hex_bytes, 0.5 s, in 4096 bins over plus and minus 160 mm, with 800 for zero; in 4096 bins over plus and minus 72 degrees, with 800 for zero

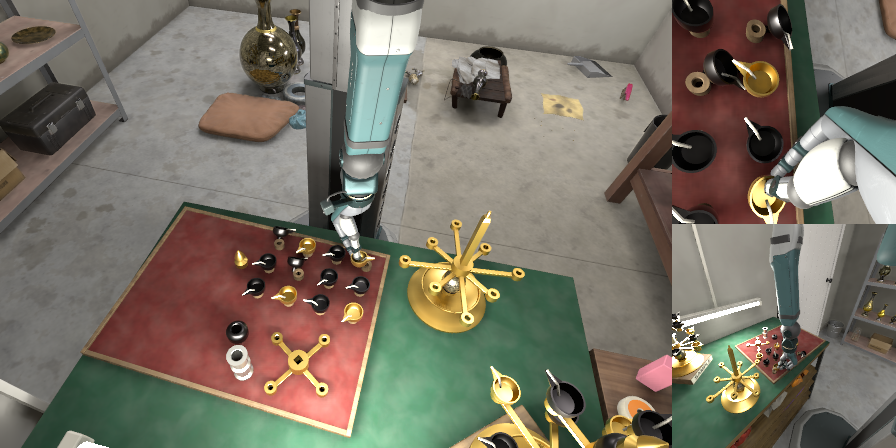R 63 663 472, 30 80 -52, -39 60 70, 0, tips 15 40 125, 16 56 126, 6 44 70. Base. Camera 700, 3 77 64, 100 -3 0

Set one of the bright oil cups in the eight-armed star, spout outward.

8006E7636800800800FFF800800800800800800800800800800800800
